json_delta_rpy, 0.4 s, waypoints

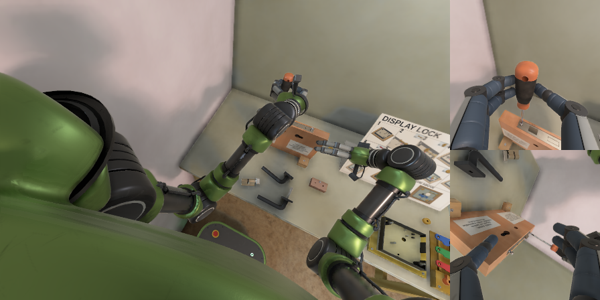R 546 -138 233, 6 91 -41, -47 39 79, 90, tips 0 -54 145, 12 53 147, -12 53 146. L 631 69 373, 89 35 -30, 37 -93 -1, 25, tips 0 21 144, 12 -21 146, -12 -21 146. Base. Camera 89 29 825, 43 22 -88, 46 -89 0

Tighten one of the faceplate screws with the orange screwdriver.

{"right": {"position": {"x": 1.1, "y": 0.2, "z": -0.4}, "rotation": {"roll": -0.1, "pitch": 0.1, "yaw": 0.0}, "thumb": {"thumb_x": 0.0, "thumb_y": -0.5, "thumb_z": 0.0}, "index": {"index_x": 0.0, "index_y": -0.4, "index_z": 0.0}, "middle": {"middle_x": 0.0, "middle_y": -0.4, "middle_z": 0.0}}, "left": {"position": {"x": 0.6, "y": 4.5, "z": -2.8}, "rotation": {"roll": -0.3, "pitch": -0.3, "yaw": -39.5}, "grip": 0.08, "thumb": {"thumb_x": 0.0, "thumb_y": -27.3, "thumb_z": -12.1}, "index": {"index_x": 0.0, "index_y": 24.8, "index_z": -10.8}, "middle": {"middle_x": 0.0, "middle_y": 25.4, "middle_z": -10.8}}, "base": {"forward": 0.0, "left": 0.1, "turn_left": 0.0}}
